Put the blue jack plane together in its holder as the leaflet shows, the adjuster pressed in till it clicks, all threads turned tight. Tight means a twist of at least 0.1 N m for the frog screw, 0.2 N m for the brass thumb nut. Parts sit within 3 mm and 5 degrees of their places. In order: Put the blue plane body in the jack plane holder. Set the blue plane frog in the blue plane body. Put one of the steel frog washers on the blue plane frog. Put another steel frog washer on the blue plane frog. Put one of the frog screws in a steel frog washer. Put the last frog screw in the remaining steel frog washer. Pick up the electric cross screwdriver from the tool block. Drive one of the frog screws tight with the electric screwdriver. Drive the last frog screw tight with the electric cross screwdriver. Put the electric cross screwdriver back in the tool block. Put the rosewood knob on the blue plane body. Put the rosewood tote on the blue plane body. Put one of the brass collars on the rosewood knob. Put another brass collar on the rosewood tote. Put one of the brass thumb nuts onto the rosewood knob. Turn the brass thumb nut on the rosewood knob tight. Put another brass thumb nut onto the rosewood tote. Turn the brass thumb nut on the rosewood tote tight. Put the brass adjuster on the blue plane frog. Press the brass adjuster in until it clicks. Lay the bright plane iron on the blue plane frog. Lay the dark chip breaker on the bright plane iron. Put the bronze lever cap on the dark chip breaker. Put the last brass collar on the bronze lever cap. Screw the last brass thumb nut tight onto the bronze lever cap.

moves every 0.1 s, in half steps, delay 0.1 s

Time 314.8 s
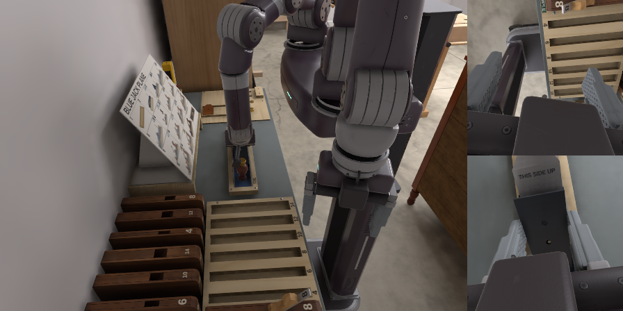C538 R497660467497572570600500504049e501549431 L539601329500600500403500524094e547485364

hold
R500500500
hold
R500500500
R502500500
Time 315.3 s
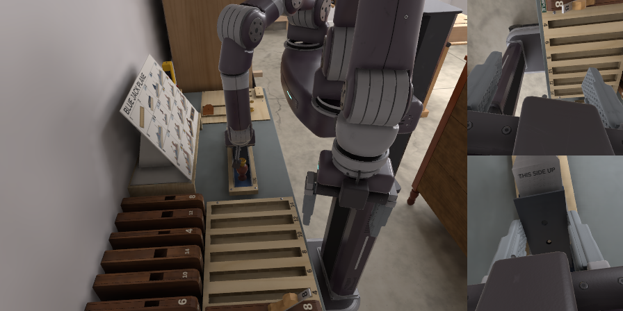C538 R497660467497571570600500504049e501549430 L539601329500600500403500524094e547485364

hold
R504500502
R504498504
hold
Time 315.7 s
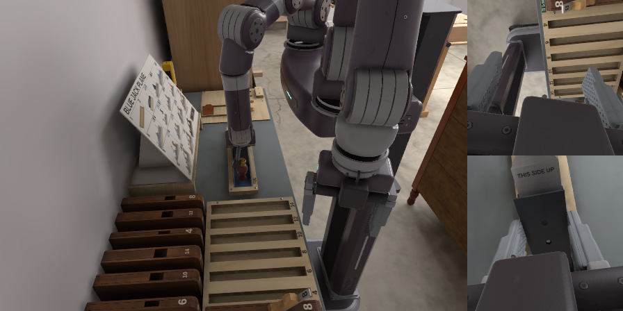C538 R497660467497571570600501504049e501549430 L539601329500600500403500524094e547485364

hold
R500496504
hold
hold
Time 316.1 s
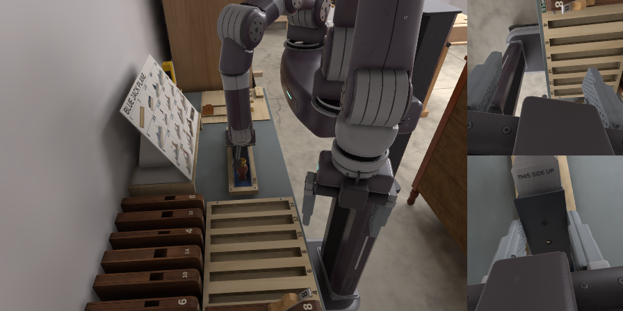C538 R497660467497572570600500504049e501549431 L539601329500600500403500524094e547485364

R500498502
hold
R500500502
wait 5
R502498504
hold
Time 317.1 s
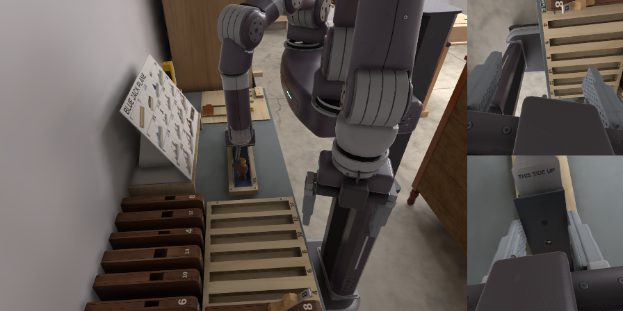C538 R497660467497571570600501504049e501549431 L539601329500600500403500524094e547485364

hold
hold
R501502506
R501504508
R501506510
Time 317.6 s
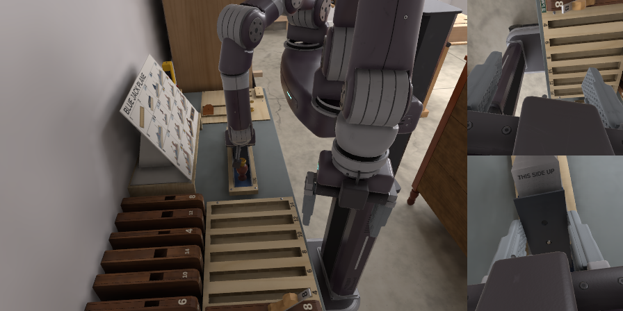C538 R497660467497572570600500504049e501550431 L539601329500600500403500524094e547485364

R501506510
R501506510
R503506510
R503506510
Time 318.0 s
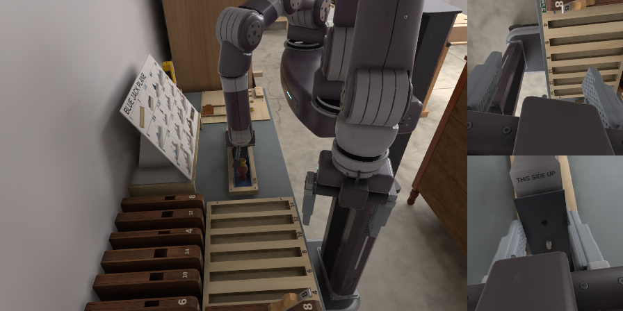C538 R497662469497572570600500504049e500551432 L539601329500600500403500524094e547485364

R501506510
R501506510
R501506510
R503506510
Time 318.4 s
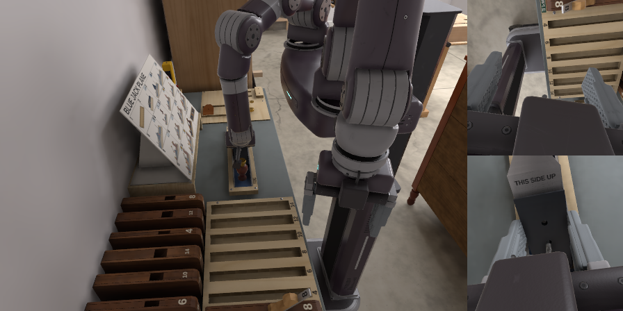C538 R497664471497571570600501504049e499553433 L539601329500600500403500524094e547485364

R502498502
hold
hold
hold
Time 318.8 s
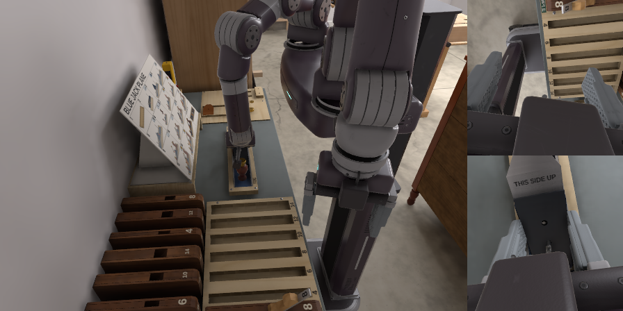C538 R497664471497571570600501504049e499553432 L539601329500600500403500524094e547485364

hold
hold
R502498502500500500510
R502498502500500500508
hold
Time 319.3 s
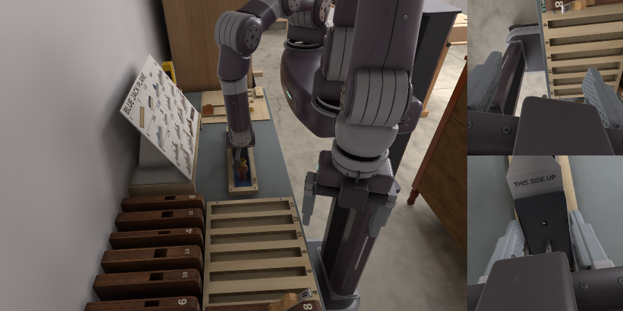C538 R497664471497571570600501504059e499553432 L539601329500600500403500524094e547485364

R501492494
R502478480
R502468476
R502468482
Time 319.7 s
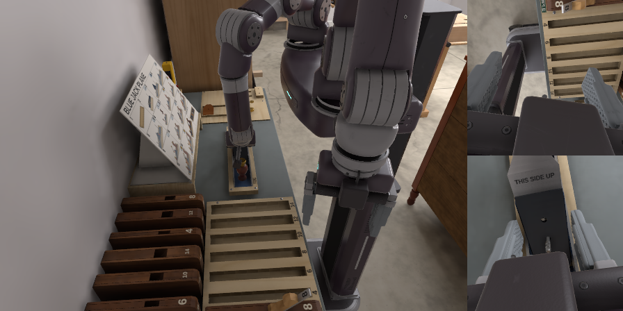C538 R497661468496572570600501504057e501549431 L539601329500600500403500524094e547485364

R500464500
R498456522
R494450541498498498500
R490442557496496498500
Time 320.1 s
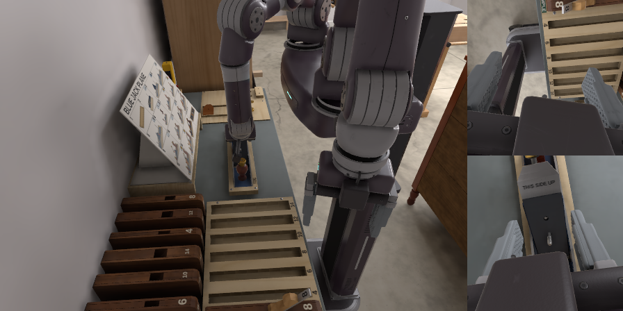C538 R497653468496572570600501504057e501543432 L539601329500600500403500524094e547485364

R486448560490490499500
R486460556485482495500
R483468554483478496500
R478470559479476496500
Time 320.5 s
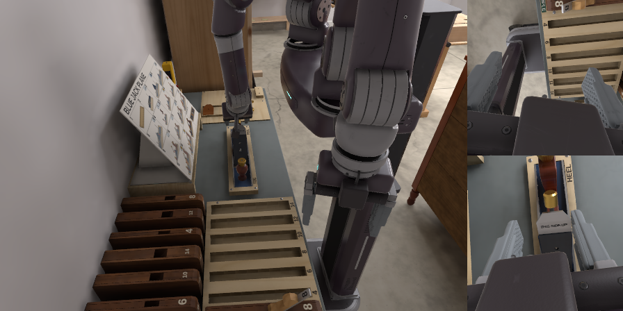C538 R493641482492578562599499515057e496525448 L539601329500600500403500524094e547485364

R473474569478474498500
R468480580476476502500
R464490584477480508500
R459498587477484512500
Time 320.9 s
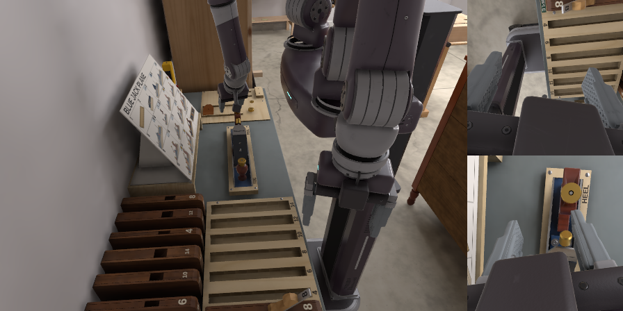C538 R487637495483587546595502531057e494517468 L539601329500600500403499524094e547485364

R457508587477490514500
R455516589477496514500
R457524587475502513500
R458532585473508509500
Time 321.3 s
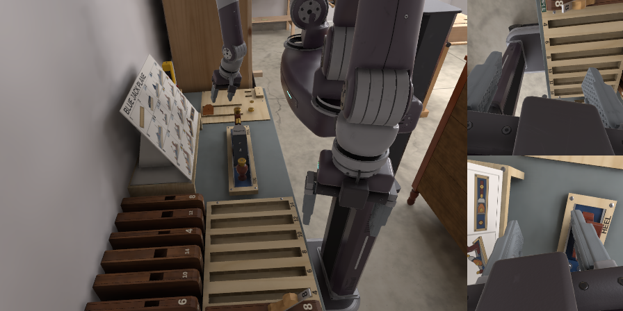C538 R476639517471592526591519537057e499518504 L539601329500600500403499524094e547485364

R462540582478514498500
R466546584483516490500
R471544571487514487500
R479534552491512489500
